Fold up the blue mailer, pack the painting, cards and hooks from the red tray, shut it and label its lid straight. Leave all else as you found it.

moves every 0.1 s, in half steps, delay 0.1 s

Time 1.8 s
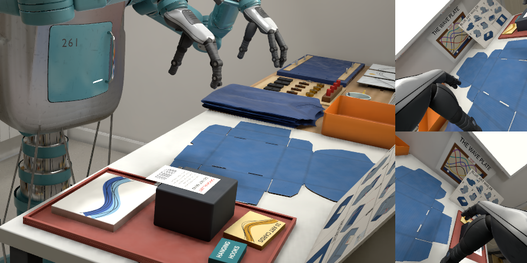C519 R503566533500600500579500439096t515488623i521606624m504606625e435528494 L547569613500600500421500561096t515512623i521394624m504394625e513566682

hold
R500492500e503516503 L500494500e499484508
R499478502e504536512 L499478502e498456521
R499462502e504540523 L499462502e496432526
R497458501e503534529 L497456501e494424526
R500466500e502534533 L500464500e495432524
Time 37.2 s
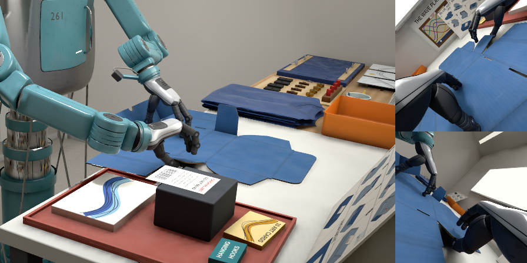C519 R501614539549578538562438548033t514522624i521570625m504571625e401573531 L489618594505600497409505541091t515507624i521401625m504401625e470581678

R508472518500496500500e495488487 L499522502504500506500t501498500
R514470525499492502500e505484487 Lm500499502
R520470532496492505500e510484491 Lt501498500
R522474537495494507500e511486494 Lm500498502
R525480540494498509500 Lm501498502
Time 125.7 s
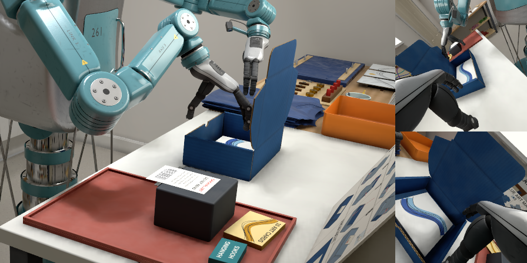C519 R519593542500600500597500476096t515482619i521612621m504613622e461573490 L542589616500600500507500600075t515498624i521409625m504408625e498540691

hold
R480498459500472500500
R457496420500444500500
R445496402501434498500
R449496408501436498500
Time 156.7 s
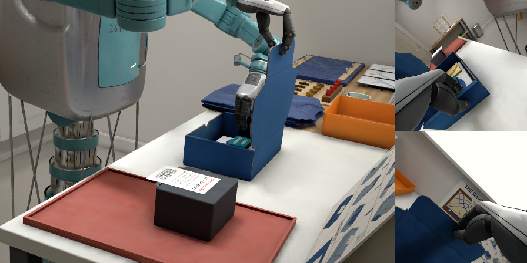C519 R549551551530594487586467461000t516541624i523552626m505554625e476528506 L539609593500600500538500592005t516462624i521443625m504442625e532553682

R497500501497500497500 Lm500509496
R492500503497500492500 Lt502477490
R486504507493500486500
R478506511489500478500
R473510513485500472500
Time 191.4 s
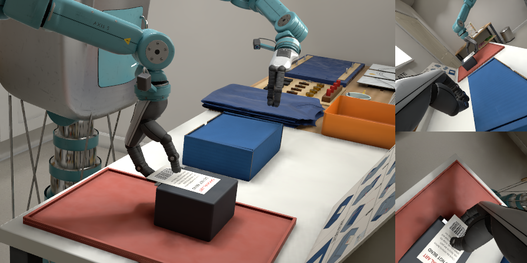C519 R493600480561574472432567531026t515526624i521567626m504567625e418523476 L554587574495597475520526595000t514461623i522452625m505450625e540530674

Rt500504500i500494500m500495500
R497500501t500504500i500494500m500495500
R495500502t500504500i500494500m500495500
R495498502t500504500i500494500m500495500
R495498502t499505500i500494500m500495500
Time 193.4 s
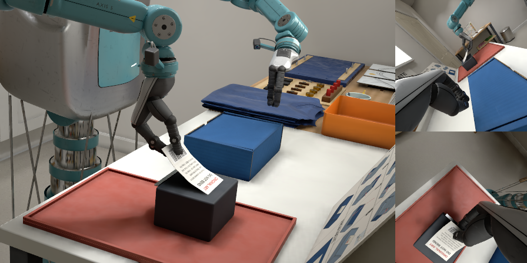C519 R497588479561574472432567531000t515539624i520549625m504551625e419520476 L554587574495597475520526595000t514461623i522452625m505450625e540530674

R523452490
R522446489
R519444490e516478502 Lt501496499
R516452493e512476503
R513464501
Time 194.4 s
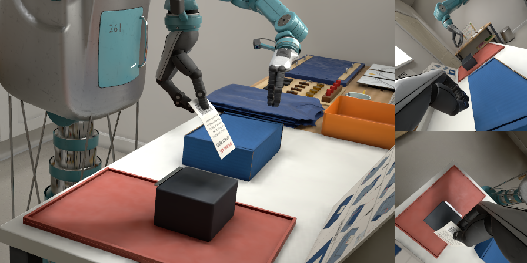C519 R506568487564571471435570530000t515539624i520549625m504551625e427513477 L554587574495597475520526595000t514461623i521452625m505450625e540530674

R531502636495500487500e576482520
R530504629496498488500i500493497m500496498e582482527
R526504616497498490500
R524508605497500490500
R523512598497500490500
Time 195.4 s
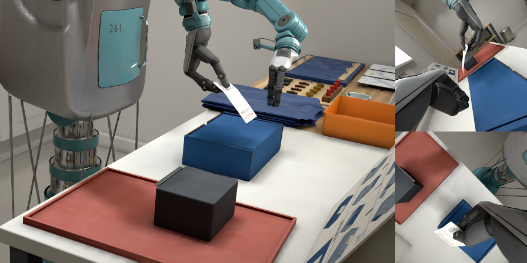C519 R520574546576555466450583523000t515539624i521549625m504550624e468511498 L554587574495597475520526595000t514461623i521452625m505450625e540530674

R518546589497498492500
R511530558
Lt501497499
R500500500501500498500
hold
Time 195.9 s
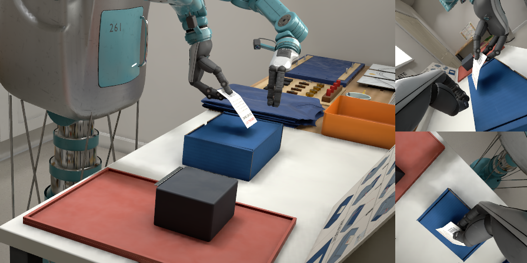C519 R523582563579550464454587520000t515539624i521549625m504550624e481516513 L554587574495597475520526595000t514461623i522452625m505450625e540530674

R500500500
hold
hold
R505510493500498500500
R511522489t500511496i500494498m501496497 L501500498
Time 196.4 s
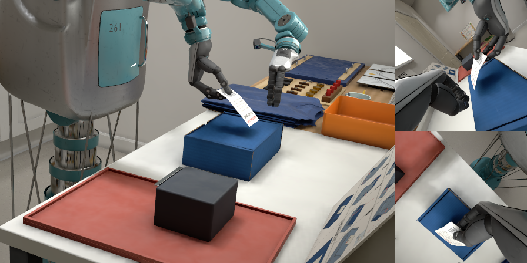C519 R523582563579550465455587520000t515539624i521549625m504550624e481516513 L554587574495597475520526595000t514461623i522452625m505450625e540530674

R511528489 L495502491
R506528491502498501500 L486506481
R502526494 L477510467
R499526497 L471512456
R495528502 L465516449e504496458
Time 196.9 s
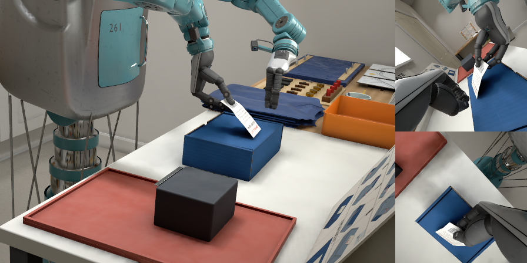C519 R525588561580550466454587520000t515539624i522549625m505550624e480520512 L551588571495597475520526595000t514461623i522452625m505450625e541530671

R491528505 L465518449e503494456
R486528507 L466518456e500498457
R484526508 L471520465e499502465
R489518506 L477524476
L484528485i500498500
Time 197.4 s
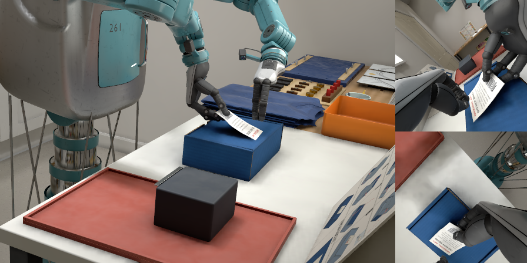C519 R522595562580550466454587520000t515539624i522549625m505550624e481525513 L543593558495597475520526595000t514461623i522452625m505450625e541530659

R500500500 L487534490
L486538492
L493526497
hold
Lt501489497i500503498m500503499
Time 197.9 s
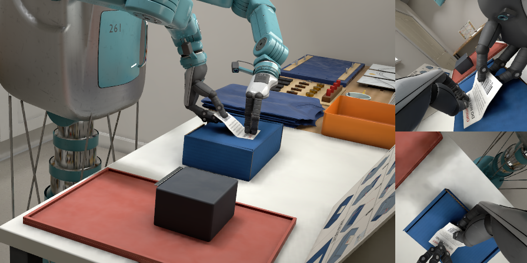C519 R522596562580550466454587520000t515539624i522549625m505550624e481525513 L540600555495597475520526595000t514460623i522452625m505450625e541534656

L500508500t503481492i499509495m500506497
Lt503477489i498512493m500507496
Rt500506498i499497499m500498499 Li498510494
Rt500501500i500499500m500499500 Lt502487494i500506496m500504498
Rt500499500i500501500m500501500 Lt503489495
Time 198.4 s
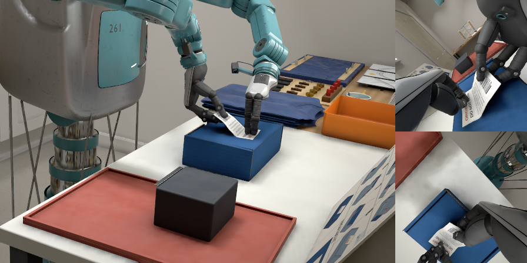C519 R522596562580550466454587520000t515539624i522549625m505551624e481525513 L539601556495597475520526595000t513456621i522452624m504451624e541534656

Rt500499500i501503501m500502500 Lt503483492i496506497m501506497
Rt500498499i500504500m500503499 Li496508496
Rt500498499i501507501m500503500 Lt504482493i496509496
Rt500493500i501514499m500508501 Lm500507497
Ri501517500m500508502 Li497510495
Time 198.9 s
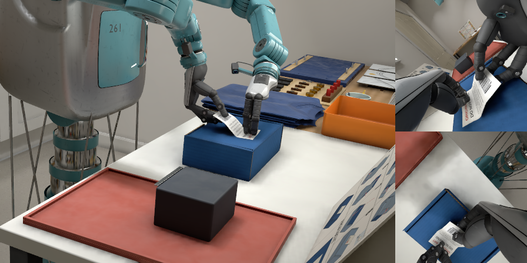C519 R522596562580550466454587520001t515536624i522550625m504554623e481525513 L540601556495597475520526595000t514452621i523454623m505450624e541535656

Rt500497501i500515498 Lt503486493i498509495m500506497
Ri499506499m500503501 Lt503494497i500505498m500504499
Ri499498500 Lt502502500i502498501m500501500
R501498498 Lt500506501i499495502m500499500
R501496498t500501500 Li500496502m500499501
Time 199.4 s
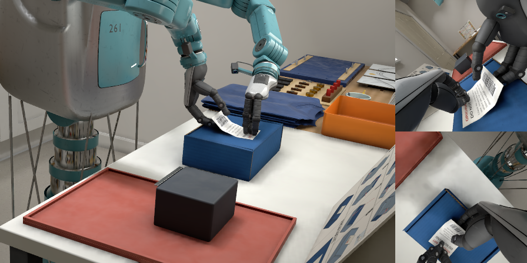C519 R522596562580550466454587520018t515530625i522567625m504562625e481525513 L539601555495597474520526594000t513452621i523454624m503450625e541534656

R500494500i500498500
R500496500 Lt500504501i501498501
hold
hold
Lt501493497i499507497m500502499
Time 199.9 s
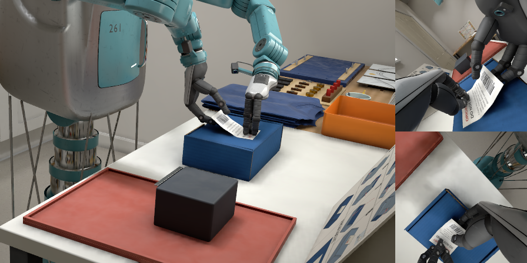C519 R522595562580550466454587520015t515531625i521562625m504562625e481525513 L539601555495597474520526594000t513456621i524449626m503450625e541535656

Lt502484493i497513494m501505497
Lt503480492i497515493m501506497
Li496512494
Li499513494m501507497
R499500502 Lt507482492i503514493
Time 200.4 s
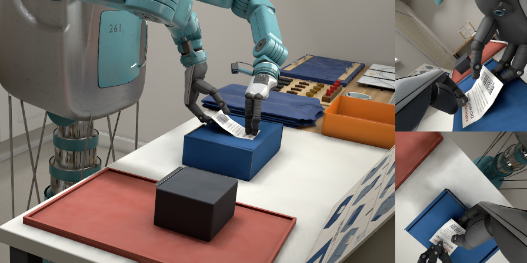C519 R522595562580550466454587520015t515531625i521562625m504562625e481525513 L539601555495597474520526594000t510453621i517452624m503449625e541535656

R497500501
R492500503 Lt508482493i502513494
R490500504 Lt506489496i503507497m501505498
R486502507 Lt504497499i503502499m501502499
R482502508 Lt502506501i502497501m500500501
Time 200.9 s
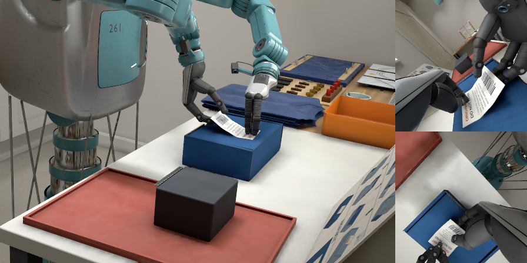C519 R520595563580550466454587520015t515531625i521562625m504562625e481525513 L539601556495597474520526594000t512451621i521453624m503449625e541534656

R476500512 Lm500499501
R471500514
R468502515501500503500 Lt500504501i500499501
R465506518501500507500
R459512522507502516500e504502506
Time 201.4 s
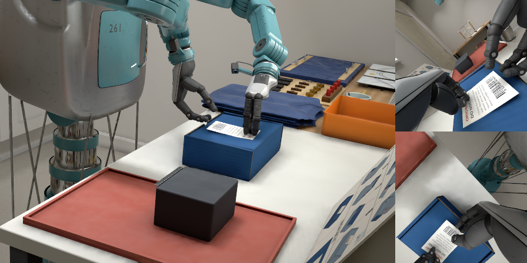C519 R514595565580550466454586520015t515531625i521562625m504562625e482526514 L539600555495597474520526594000t513454621i523451625m503450625e541535656

R455518525511502526500e500510504
R463522522512502524500e499516502
R477528514508502518500e499520502
R491538505503500510500 Lt500503501
R503548499
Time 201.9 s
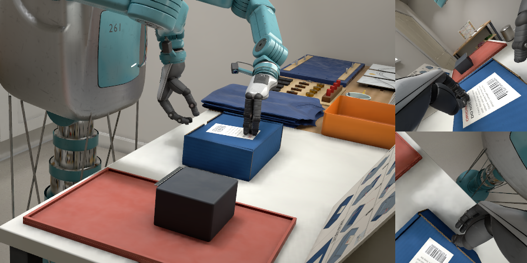C519 R504600571570565469441576527015t515531625i521562625m504562625e482529516 L539601555495597474520526594000t513455621i523450626m503450625e540535656

R508544497
R509530495 Lm499498501
R510516496 L499504502
R509508495 L496504505
L489504506
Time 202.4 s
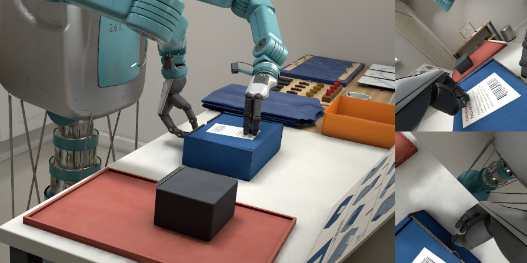C519 R505610571568567470439575527015t515531625i521562625m504562625e482534517 L539601555495597474520526594000t513455621i523450626m503450625e540534656

L480506511
R500500500 L472506515
L467506517
L460506518t501501500m501500500e504460495
L455508521t502497499i499503499m501502500
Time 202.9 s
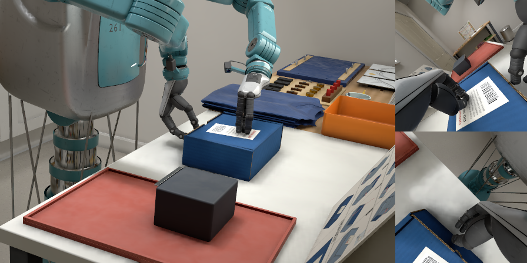C519 R505610570568567470439575527015t515531625i521562625m504562625e482535516 L534601558495596474520526594000t512457621i523450626m502448626e541531657

L452508522t503487496i498510496m501506498
L452508523t504479491i497516492m501509496
L456508523
L463508522t505482492m502507496
L477508514
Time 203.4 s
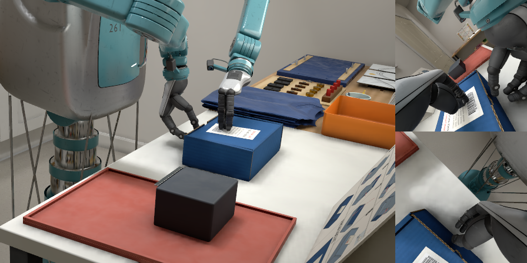C519 R505610570568567470439575527015t515531625i521562625m504562625e482535516 L523601562495596474520527594000t511453621i519454624m502450625e540513650

Lm503508496
Lt508482493i501513494m502509496
L497506503t506489496i502508497m501507497
Lt505497499i503502500m501504499
R497498501t500495500i500505500m500506500 L497496503t503501499i501499500m501501499
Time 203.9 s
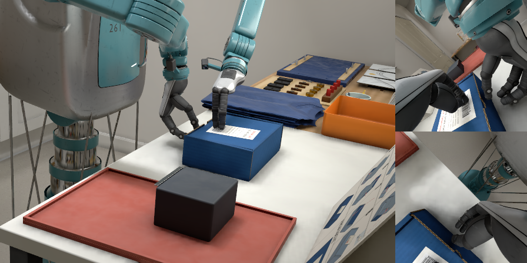C519 R505610570568567470439575527015t515531625i521562625m504562625e482535516 L521601564495596474520527594000t511452621i521453624m503448625e539509647

R492494503t500489500i500511500m500511500 L497476501t501515502i501488503m500489502
R490484504t500484500i500515501m500515500 L501458498t501528503i501472503m498478502
R492476503t500483500i500517500m500516500 L503452499t502530502i503469502m500475501
R494460504t500488500m500512500 L507456503t501522500i500479500m501486499
R497438503 L512460507500498500500i499489498m501491498
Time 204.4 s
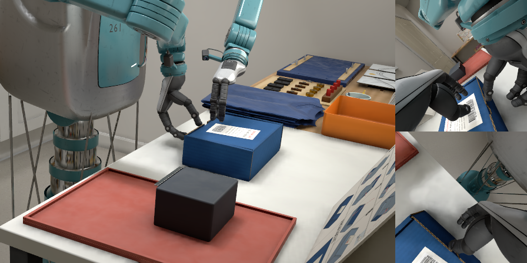C519 R504607571568567470439575527047t515516625i521578626m504578626e482533516 L520594564495597475520526595032t513476624i524430628m502428627e538504649

R497428501 L522462515503494499500t500504500i498496498
R498430499 L533462524504492500500m500498500
R497438490502506501500 L548464537506490500500t501500501
R498444480503514503500 L560466548506488500500i499500500m501500500
R494448461506526507500 L572466557509484499500t501499501i499501500m501501499
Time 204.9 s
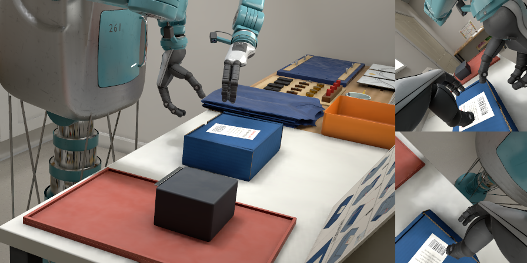C519 R503592571568567470439574527059t515510625i522584625m504584625e482523514 L526585568496597477516524596052t514487623i522420626m503420626e538500660

R489450442511536509500 L582468564511482500500e492500579
R487450421514548512500 L590468571513480499500e488504577
R485452405516560515500 L598470577513478499500e488524582
R482456380518574518500 L595476575512478498500e488530573
R477458348524588521500 L579484565509482499500e489518549
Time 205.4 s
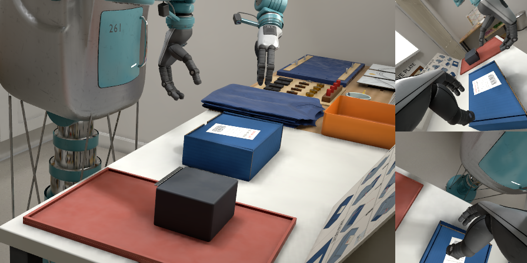C519 R499577553547577456448564556059t515510625i522584625m504584625e469517497 L549576588500599486498514599050t515486625i521421626m504421625e536503682

R478468364521576517500 L551490540508488501500
R486484428511540509500 L522494515
R498498484
hold
R502500501
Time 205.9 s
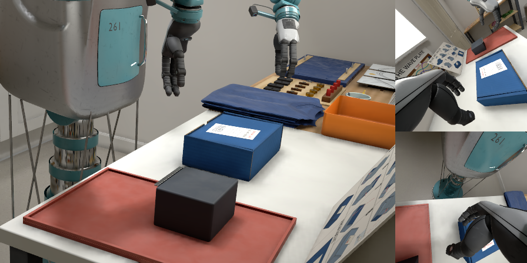C519 R494571529514587453476549584059t515510625i521584625m504584625e447516483 L561573598500600491489509599050t515486625i521421626m504421625e534505689

hold
hold
hold
L501500498
hold
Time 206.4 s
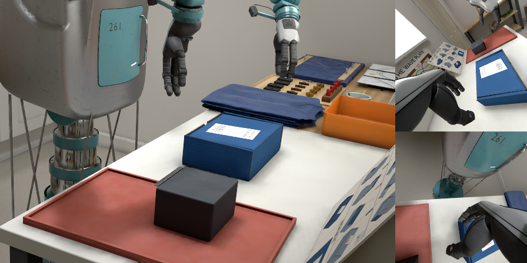C519 R495571529514587452476550583059t515510625i521584625m504584625e447516483 L561573598501600491489509599050t515486625i521421626m504421625e534505689

hold
hold
hold
hold
hold
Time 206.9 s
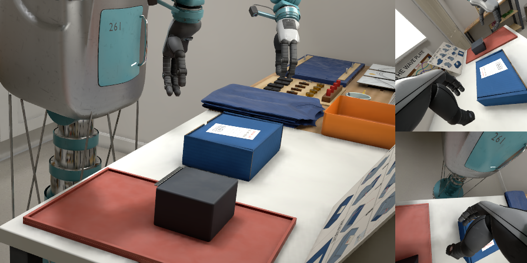C519 R495571529514587452476550583059t515510625i521584625m504584625e447516483 L561573597501600491489509599050t515486625i521421626m504421625e534505688

hold
hold
hold
hold
hold
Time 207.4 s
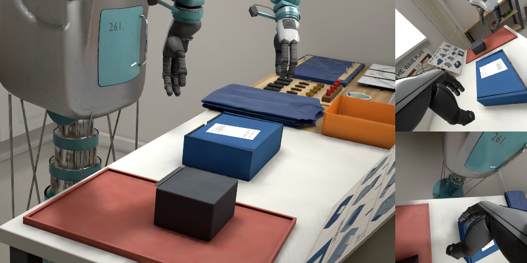C519 R495571529514587452476550583059t515510625i521584625m504584625e447516483 L561573597501600491489509599050t515486625i521421626m504421625e534505688

done
